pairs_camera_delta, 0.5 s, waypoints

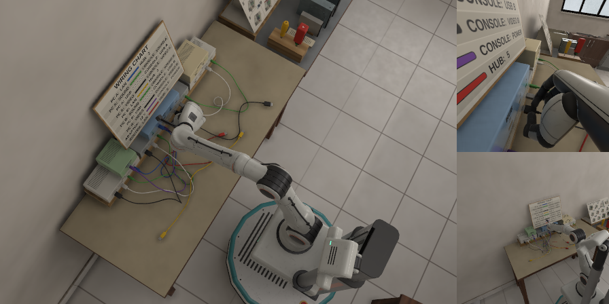R -214 -165 2074, -39 0 92, 59 -76 25, 5, tips 24 47 154, 25 82 157, 10 64 89, -15 61 79, -32 60 72. Base. Camera 1973, 6 -33 -94

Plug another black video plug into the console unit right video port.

position x=-7 y=-3 z=+1 rotation rx=-0.1 ry=+0.0 rz=-0.2 grip=-5 thumb thumb_x=+4 thumb_y=+29 thumb_z=-16 index index_x=+6 index_y=-28 index_z=-19 middle middle_x=+0 middle_y=+0 middle_z=+0 ring ring_x=+0 ring_y=+0 ring_z=+1 little little_x=+1 little_y=-1 little_z=+1 | base forward=+0 left=+0 turn_left=+0.0
